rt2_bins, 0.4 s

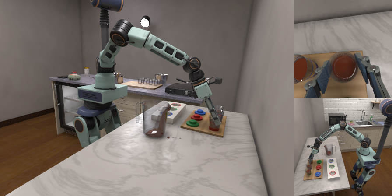R 733 -33 71, 49 8 -87, 17 -99 0, 57. Base. Camera 761 -850 351, -43 87 -25, 89 45 4

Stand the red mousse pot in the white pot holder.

0 115 139 156 128 128 137 151 128 128 128
